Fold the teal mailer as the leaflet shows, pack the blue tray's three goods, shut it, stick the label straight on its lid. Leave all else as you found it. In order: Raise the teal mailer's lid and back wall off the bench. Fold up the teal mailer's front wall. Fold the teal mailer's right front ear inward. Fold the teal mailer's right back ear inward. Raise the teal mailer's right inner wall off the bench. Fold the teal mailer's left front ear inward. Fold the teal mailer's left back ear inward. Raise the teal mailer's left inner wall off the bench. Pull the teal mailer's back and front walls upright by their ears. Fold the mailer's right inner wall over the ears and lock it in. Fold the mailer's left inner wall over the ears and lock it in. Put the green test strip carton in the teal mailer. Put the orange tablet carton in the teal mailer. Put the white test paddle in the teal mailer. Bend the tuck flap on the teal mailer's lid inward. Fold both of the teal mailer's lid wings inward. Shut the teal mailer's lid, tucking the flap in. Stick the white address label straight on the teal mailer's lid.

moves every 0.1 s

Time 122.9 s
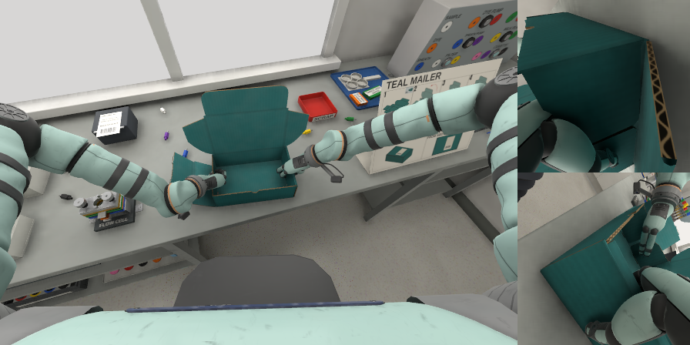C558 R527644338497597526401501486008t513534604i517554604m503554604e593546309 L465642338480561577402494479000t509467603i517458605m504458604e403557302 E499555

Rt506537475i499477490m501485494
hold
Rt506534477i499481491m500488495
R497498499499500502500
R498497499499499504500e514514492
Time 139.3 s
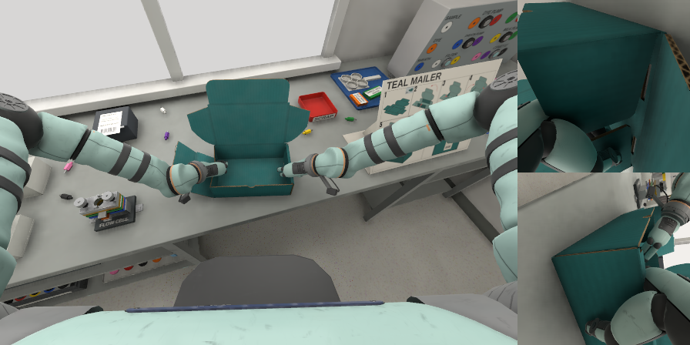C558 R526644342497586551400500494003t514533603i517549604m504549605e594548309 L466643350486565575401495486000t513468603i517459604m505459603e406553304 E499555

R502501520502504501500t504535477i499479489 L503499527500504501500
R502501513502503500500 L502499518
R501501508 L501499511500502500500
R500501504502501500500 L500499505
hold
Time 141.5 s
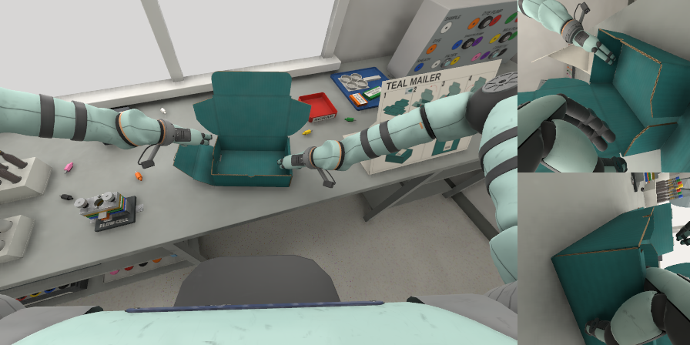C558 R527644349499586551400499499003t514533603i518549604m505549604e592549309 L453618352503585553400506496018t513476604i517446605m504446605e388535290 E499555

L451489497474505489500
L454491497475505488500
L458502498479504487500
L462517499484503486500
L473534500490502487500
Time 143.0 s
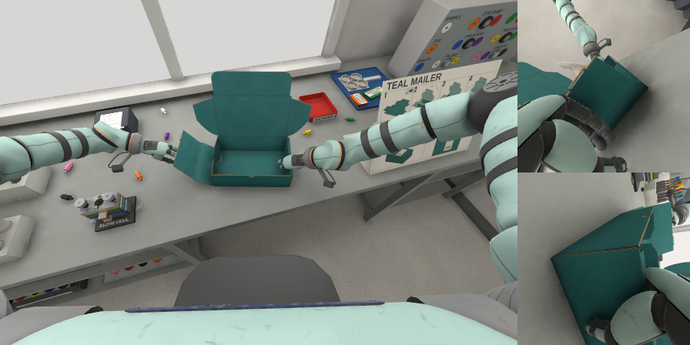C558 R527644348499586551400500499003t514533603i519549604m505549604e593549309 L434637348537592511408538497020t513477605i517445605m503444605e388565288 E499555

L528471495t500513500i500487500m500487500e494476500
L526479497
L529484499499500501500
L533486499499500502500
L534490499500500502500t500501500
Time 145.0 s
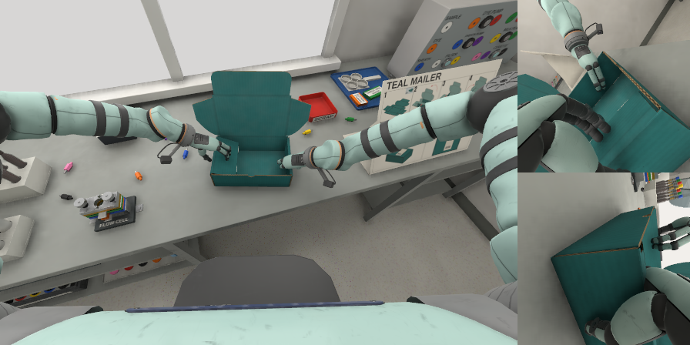C558 R527644348499586551400499499003t514533603i519549604m505549604e593549309 L468633347514598511401515496043t513488605i517432606m503433605e400548301 E499555

L499512505512507508500t500488500i500511499m500504500
L499514503513505508500t500489500i500512500m500499500
L499514500512501506500t500495499i500503499m500501499
L499513499510499505500i500501499
L499512499507499504500t501493498i500505498m500508499
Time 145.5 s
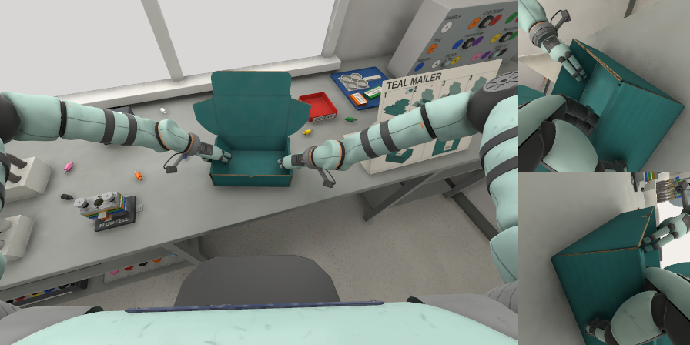C558 R527644348499586551400499499003t514533603i519549604m505549604e592549309 L467640348504595532400503503030t513479604i518438605m503437604e402548302 E499555

L499510499505499503500t501492499i500508499
L499508499503499503500t501493499m500506500
Lt501493498i500506499
L500501500t501491498i500507499m500503500
Lt501490497i500508498m500504499
Lt501489497
L499501500t501487497i500509498m500504499
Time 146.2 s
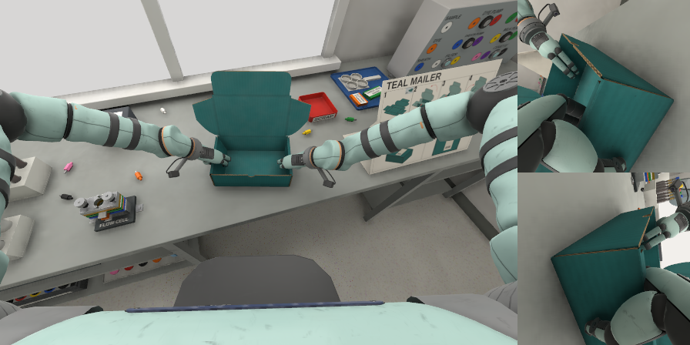C558 R526644348499586551400499499003t514533603i519549604m505549604e592549309 L466642348500593536400500502020t513476604i518443605m503444604e404549303 E499555

L498501500t501487496
L497501500500500500500t501486496i500510498m500505499
L496502500501500499500t501485495i500511497
L496502500502500499500i500513497m500506498
L496501500502500498500t502484495m501507497
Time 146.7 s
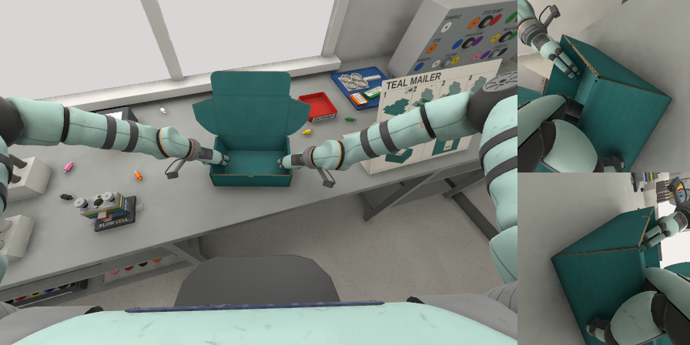C558 R526644349499586551400499499003t514533603i519549604m505549604e592549309 L466642348502593538400502502020t513474603i518442605m503443605e402550302 E499555

L496501500502501498500i499515496m501508497
Lt502483494i499516495
hold
Lt502482493i500518494m500510496
hold
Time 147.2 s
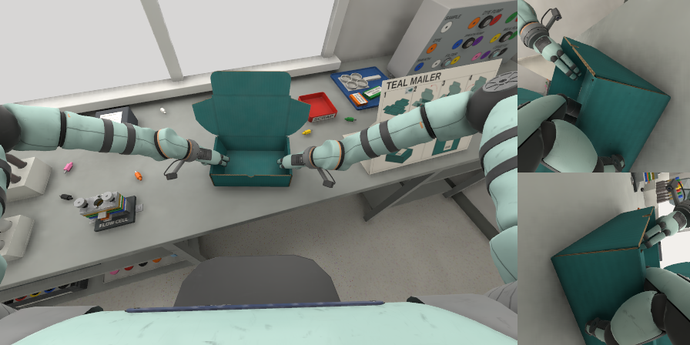C558 R526644348499586551400499499003t514533603i519549604m505549604e592549309 L465642348504592539400503503019t513473603i518441605m504443605e400552301 E499555

Lt502480492i500519494m500511496
hold
L498501500500500500500t502479492i499520494
L499500499500502496500t502478491i499520493m500511496
L499499499499503492500t502477490i498520493
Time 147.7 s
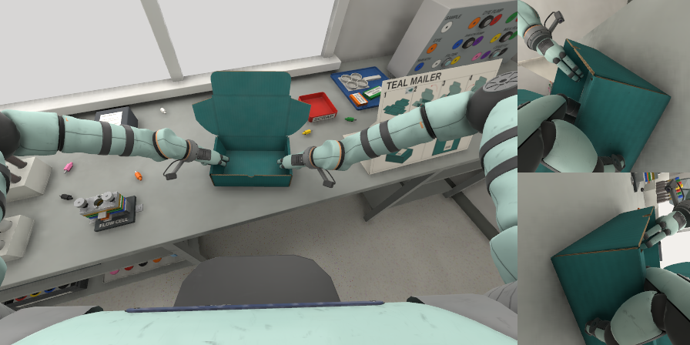C558 R526644348499586551400499499003t514533603i519549604m505549604e592549309 L466642348509592539400507505016t513473603i518444605m504445604e398554299 E499555

L498498499499504491500t503475489m500510496
L497498499500504491500t503472488i499519493m500511496
L498498500501502495500t504473487i500518493
L501499500502500500500t504475488m501509496
L503499500503498505500t504475487i499516493m501510496
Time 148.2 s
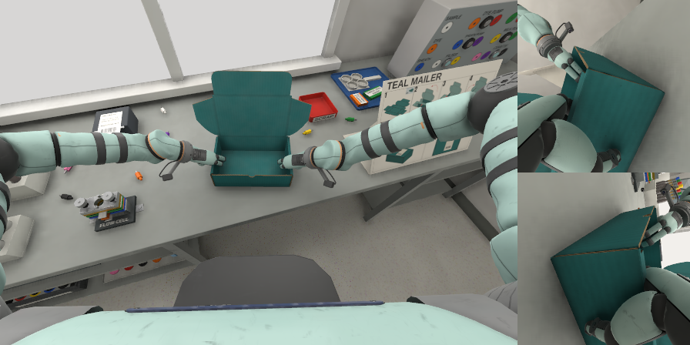C558 R527644348499586552400499499003t514533603i519549604m505549604e593549309 L465643348516590540401514508004t513467602i517451603m504451603e393563294 E499555

L504498500502496508500t504474486i500517492m501511495
L503498500501497506500t504472485i500518492
Ri498480489m499488494 Lt505470484m500511495
Lt505469483i502518492
Lt504469481m500511494
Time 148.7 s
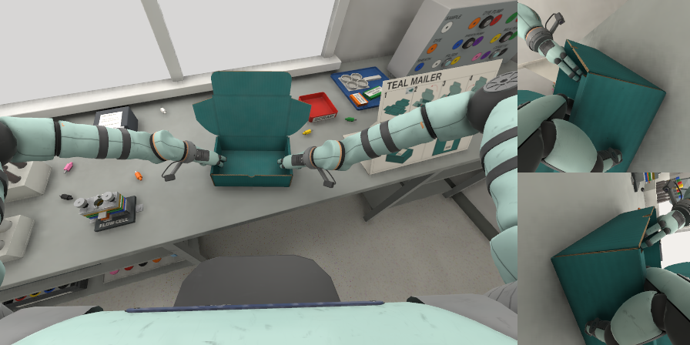C558 R527644348499586551400500499003t514533603i517549604m504549604e593549309 L465642348509590542400507505003t513468603i519452604m503452603e396556297 E499555

L501499499501500500500t503470483i497517491
L502500499505500500500t503476488i499514494m501509496
L502502499508500499500t502480491i500511495m501507496
L502504499507500499500t502483493i500508497m501506497
L501507499504500500500t501485494i499507497
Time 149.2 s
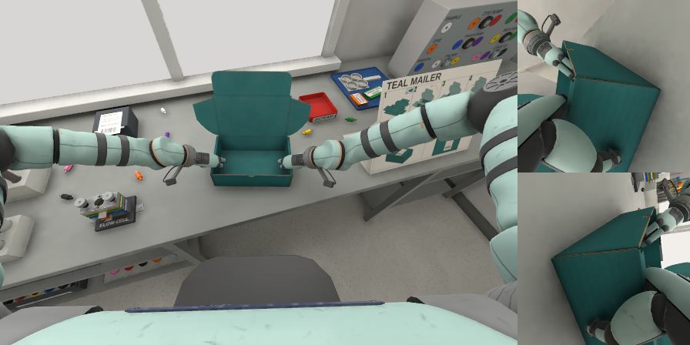C558 R527644348499586551400500499003t514533603i517549604m504549604e593549309 L465643349509586550400507505004t513468603i518452604m504452603e394559296 E499555

L502509499t501487495i499505498m500505497
L502510500t502488496
R500504501 L501509500i500506498m499502500
Li500505498
Lt504487496m500501501
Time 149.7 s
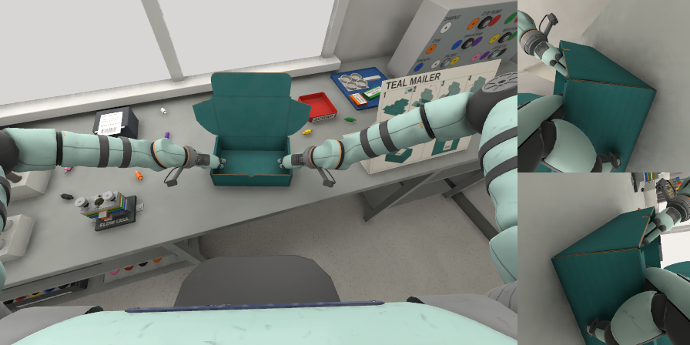C558 R526644349499586551400500499003t514533603i517549604m504549604e592550310 L465644349509586550400507505005t510470603i518453603m503452604e394560296 E499555

Lt504488496m500501500
Li500504499
hold
hold
hold
R500501501t503529484i499484492m500491495 L501504500t503491498i500503499
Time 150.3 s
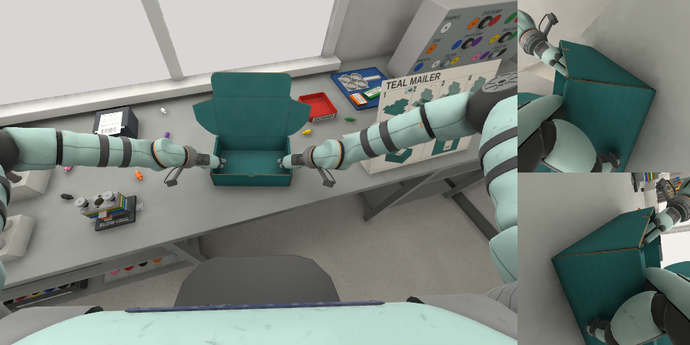C558 R526644349499586551400500499003t514533603i517549604m504549604e592549310 L465644349509586550400507505005t510470603i518452604m503452604e395560297 E499555

R500498501t501511496i500494498m500497499 L501501500t501497499i500501500m500501500
R500497501t500499500i501500500m500501500 L501500500t500501500i500499500m500499500
R500496501t500499500i502501500 L501499500t500501500m500498500
R501489499t500499500i501502500m500502500 L500492499t500501500i500498500m500497500
R501480498t500499500i500502500m500502500 L500482499t500502500i500497500m500497500
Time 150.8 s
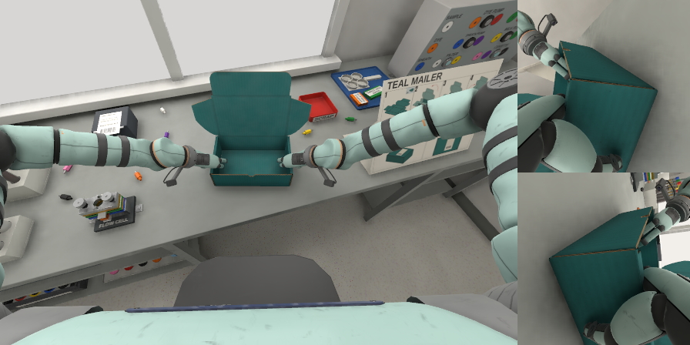C558 R527643348499586552400500499007t514531604i517551604m504551605e593547308 L465643348509586550400507505009t511472604i518451604m503450604e394558295 E499555

R500471498t500493500i501506501m500506500 L501471499t500506500i500493500m500494500
R500463498t499486500i501513501m500511500 L501462499t501509501i500490501m500491501
R500458497t499488500i501511501m500508500e499463496 L500457498t502508501i500492501
R500456499499500501500t499493500i500506500e501463492 L503458500i500495501
R499452502495503505500i500499500e507468488 L516467506
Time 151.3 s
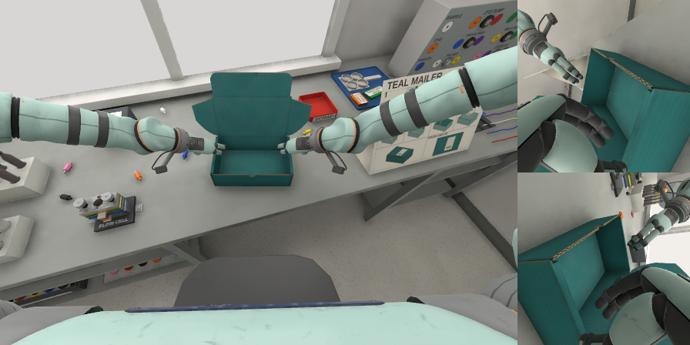C558 R527625348499585553400499499030t513519604i518562605m504561605e594529305 L465625348509586551400507505026t512480605i518441605m503441605e394540295 E499555

R497448505491505509500 L528478512m500499500
R497447506489506511500 L522489509
R497446507489506512500
R496446506489506512500
R495450504489506510500
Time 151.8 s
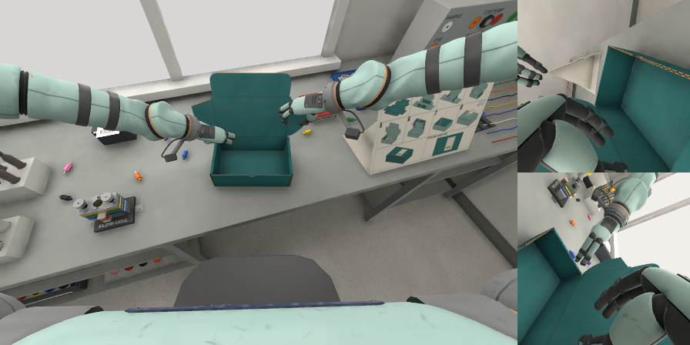C558 R524596350487592537402482511030t513518604i518560605m504561605e600516296 L473618351509586551400507506029t512481605i518440605m503440605e400534299 E499555

R496468502493504506500
hold
hold
hold
hold
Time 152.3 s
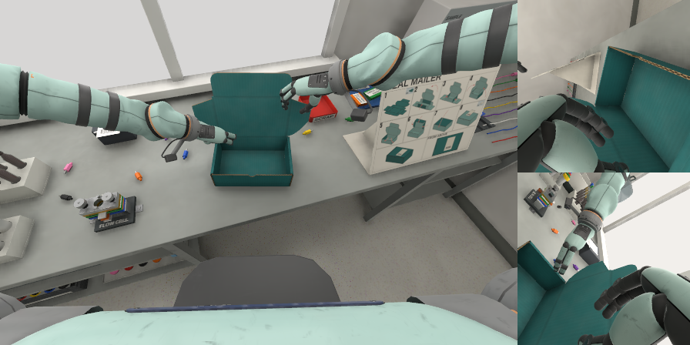C558 R524586352482594530404476517030t513518604i518560605m504561605e601513294 L473618352509586551400507506029t512481605i518440605m503440605e400534300 E499555

hold
L499498497
hold
L500499498
hold
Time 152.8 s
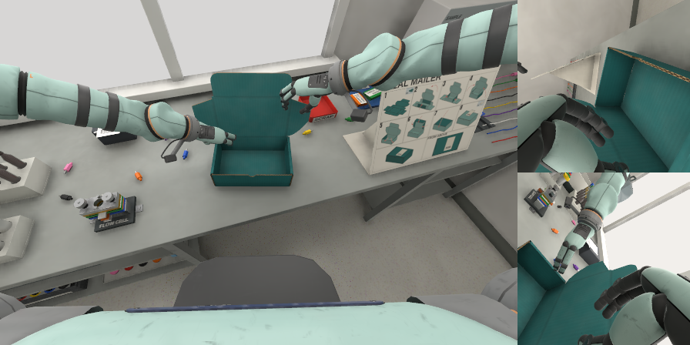C558 R524586352482594530404476517030t513518604i518560605m504561605e601513294 L473618351509586551400507506029t512481605i518440605m503440605e400534300 E499555

hold
hold
hold
B499496503
B498491507
B496486510
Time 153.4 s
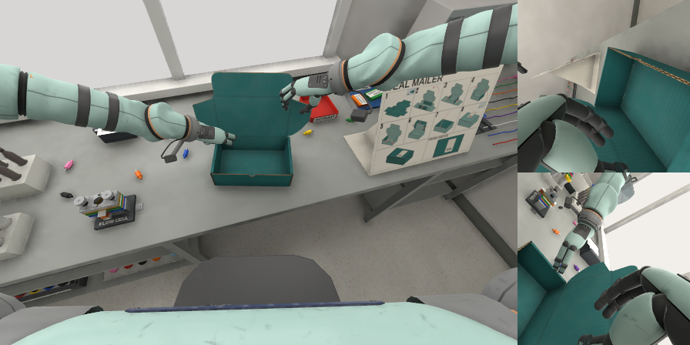C558 R524586351482594530404476517030t513518604i518560605m504561605e602513294 L474618351509586551400508506029t512481605i518440605m503440605e401534300 E499555

B495481514
B494476518
B493471521
L501498499 B491466524
B490461528
